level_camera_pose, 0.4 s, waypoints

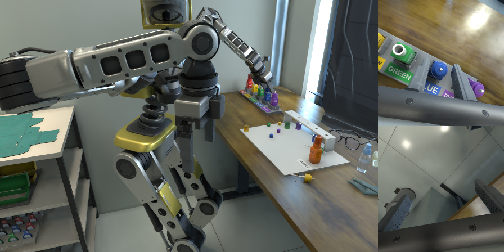R 12 282 471, 0 100 0, 38 0 92, 110. L 396 471 1373, 51 82 27, 49 -1 -87, 38. Base. Camera 569, -2 44 90, 100 3 0
R503571368500600500538500592110 L599618593551582527549499413038 B500500500

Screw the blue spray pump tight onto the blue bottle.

R503570368500600500538500592110 L599618594508594534597499478038
